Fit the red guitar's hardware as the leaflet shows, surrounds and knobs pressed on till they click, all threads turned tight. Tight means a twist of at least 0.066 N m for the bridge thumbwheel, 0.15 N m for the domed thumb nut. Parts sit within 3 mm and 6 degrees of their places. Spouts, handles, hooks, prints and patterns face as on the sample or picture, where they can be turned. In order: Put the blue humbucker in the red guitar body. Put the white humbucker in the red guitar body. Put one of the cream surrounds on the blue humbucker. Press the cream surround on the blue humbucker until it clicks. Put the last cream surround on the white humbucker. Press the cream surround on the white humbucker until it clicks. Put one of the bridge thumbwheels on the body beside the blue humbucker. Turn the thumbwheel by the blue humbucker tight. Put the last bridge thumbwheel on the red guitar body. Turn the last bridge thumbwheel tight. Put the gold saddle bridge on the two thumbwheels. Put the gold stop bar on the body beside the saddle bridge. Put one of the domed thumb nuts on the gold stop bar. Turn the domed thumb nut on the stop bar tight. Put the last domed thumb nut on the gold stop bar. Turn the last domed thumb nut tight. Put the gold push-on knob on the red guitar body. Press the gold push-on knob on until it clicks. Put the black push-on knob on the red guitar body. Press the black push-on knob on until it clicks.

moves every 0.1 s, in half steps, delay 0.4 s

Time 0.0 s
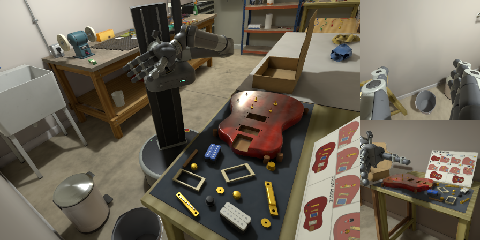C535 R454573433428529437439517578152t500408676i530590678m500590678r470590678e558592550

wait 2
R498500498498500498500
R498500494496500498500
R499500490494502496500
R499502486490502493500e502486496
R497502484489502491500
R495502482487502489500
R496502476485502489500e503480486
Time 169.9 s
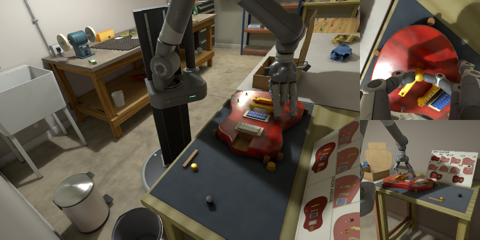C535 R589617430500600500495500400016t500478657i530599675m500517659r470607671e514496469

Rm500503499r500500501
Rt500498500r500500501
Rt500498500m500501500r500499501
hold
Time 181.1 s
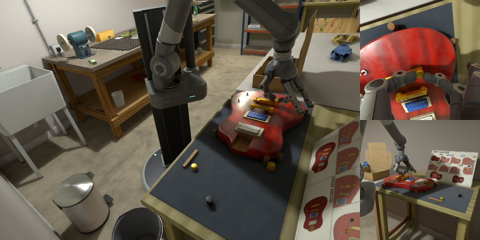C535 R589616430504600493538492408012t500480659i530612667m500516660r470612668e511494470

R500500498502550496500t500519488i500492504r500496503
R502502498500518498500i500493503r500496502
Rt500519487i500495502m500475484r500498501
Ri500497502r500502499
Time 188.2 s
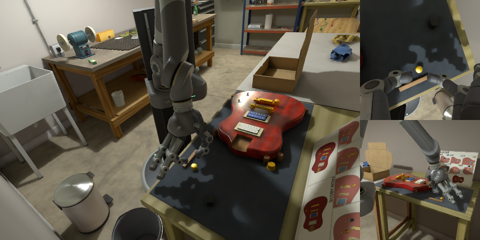C535 R497623365506596473414491450030t500472658i530625656m500526660r470625657e492491457

R504520494516502505500
R507540488532502507500
R507540484536500510500
R502524490532500507500
R500510498518502505500
hold
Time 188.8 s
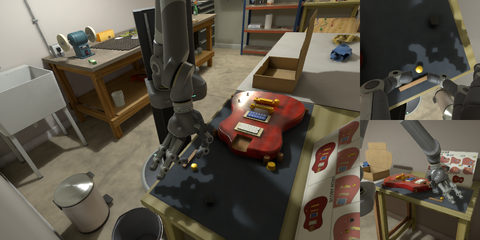C535 R497628364503599484414494450030t500472658i530625656m500526660r470625657e498495450

hold
hold
Rt500504500m500496500
Rt500505500m500495500
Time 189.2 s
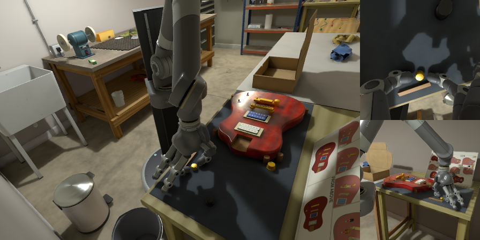C535 R498631363498600499413498450030t500472657i530625656m500526660r470625657e504501441

Rm500495500
Rt500503500m500495500
Rt500503500m500495500
Rt500503500m500495500
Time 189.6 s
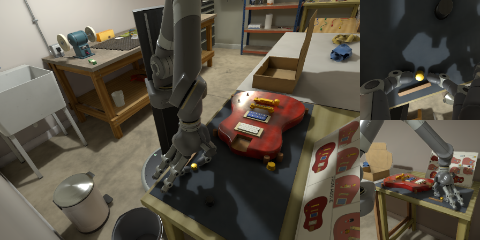C535 R498631363498600499413498450027t500474658i530625656m500524660r470625657e504501441

Rt500499500m500499500
Rt500500499i500497503m500497498r500497503
Rt500502498i500493506m500495497r500493506
Ri500493506r500493506
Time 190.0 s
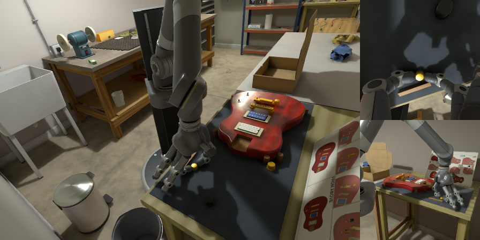C535 R498631363499600499413498450017t500478658i530625656m500518661r470625657e504501441

Rt500504499i500492506m500495498r500492506
Ri500492506m500495498r500492506
Ri500492506r500492506
R500496500i500492505r500492505
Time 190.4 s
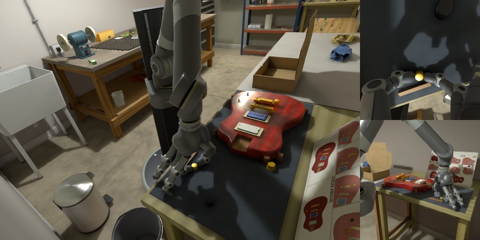C535 R498631363499600499413498450017t500477657i530621660m500517660r470621661e504501441

R502472500500498498500i500492505r500492505
R504444502498500496500i500492505r500492505
R511426517492502492500i500492505r500492505
R524424533486502489500i500492505r500493504
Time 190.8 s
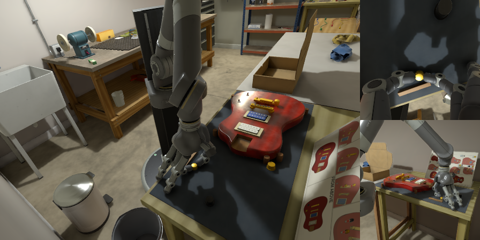C535 R497631363498600499413498450016t500478658i530614665m500517659r470613667e504501442

R544442550486500489500i500491504
R559466563488500489500
R565484567488502489500i500495502r500497501
R565494571490502492500
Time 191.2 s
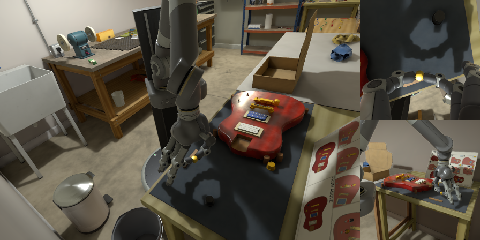C535 R501616366504600492413499451016t500478658i530602673m500517659r470601674e496493454

R565498571494502494500
R567500571496502494500t500504498r500497501
R567500571498502496500
R565500571498502496500
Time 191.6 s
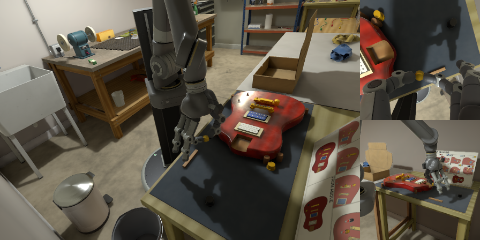C535 R515611381511598483412501452016t500478658i530595676m500517659r470597675e484487470

R567500569
R567500569502502500500
R567500569506502502500
R567500569506502502500
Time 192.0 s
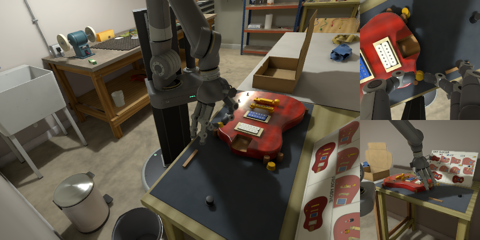C535 R528611395513597480412503453016t500478658i530595676m500517659r470595676e476486478

R567500569508502502500
R567500569510500504500
R569500569512500507500
R569500569514502509500
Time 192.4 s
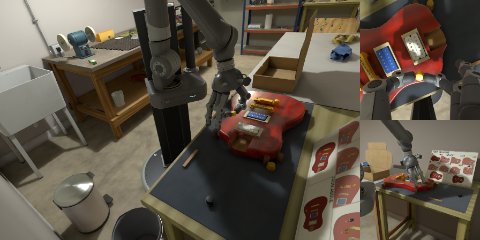C535 R545611412512598482411503455016t500478658i530595676m500517659r470595676e477486479

R569502567516502509500
R567502565516502509500
R556506555514500509500
R540508542510500506500
